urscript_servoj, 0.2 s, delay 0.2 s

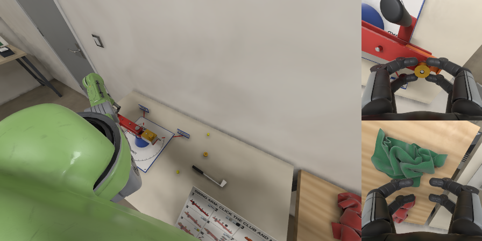R joints 72 -3 84 18 137 123 -43, 227 -643 196, 0 0 -100, -31 95 0, 28, tips 18 -22 130, 18 22 130, -18 22 130, -18 -22 130. L joints 62 53 10 27 36 -110 -94, 365 732 163, 0 0 -100, -38 92 0, 14, tips 19 15 131, 18 -15 131, -18 -15 131, -18 15 131. Torso joints 807. Base. Camera 96 39 846, 52 31 -79, 51 -86 0
servoj([1.2573, -0.0557, 1.4660, 0.3204, 2.3993, 2.1481, -0.7507]) # right
rq_move(198) # right
set_thumb([0.018, -0.022, 0.130]) # right
set_index([0.018, 0.022, 0.130]) # right
set_middle([-0.018, 0.022, 0.130]) # right
set_ring([-0.018, -0.022, 0.130]) # right
servoj([1.0823, 0.9271, 0.1804, 0.4690, 0.6217, -1.9243, -1.6386]) # left
rq_move(226) # left
set_thumb([0.019, 0.015, 0.131]) # left
set_index([0.018, -0.015, 0.131]) # left
set_middle([-0.018, -0.015, 0.131]) # left
set_ring([-0.018, 0.015, 0.131]) # left
set_torso([0.807])
set_base([0.000, 0.000, 0.0000])

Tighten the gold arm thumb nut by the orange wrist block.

set_index([0.018, 0.023, 0.131]) # right
set_middle([-0.018, 0.022, 0.131]) # right
set_ring([-0.018, -0.022, 0.131]) # right
servoj([1.0821, 0.9185, 0.2697, 0.3488, 0.5912, -1.8706, -0.7782]) # left
set_thumb([0.019, 0.016, 0.131]) # left
set_index([0.018, -0.016, 0.131]) # left
set_ring([-0.018, 0.016, 0.131]) # left
set_base([0.000, 0.000, -0.0002])
